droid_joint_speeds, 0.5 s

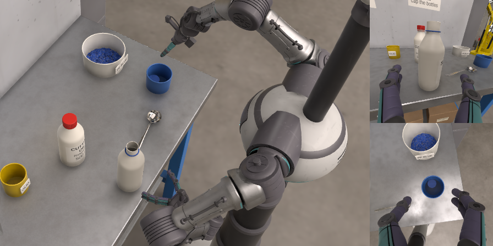R joints 130 -11 -16 99 -113 18 -146, 430 -211 195, 42 -3 -91, -7 -100 0, 59, tips 0 -36 96, 8 35 97, -8 35 97. L joints 62 48 30 122 113 -99 -140, 255 171 110, 97 -25 -7, -25 -97 0, 83, tips 0 49 96, 8 -49 97, -8 -49 97. Torso joints 478. Camera 32 814 1335, 17 -57 -81, -89 -44 13

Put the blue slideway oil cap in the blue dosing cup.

done
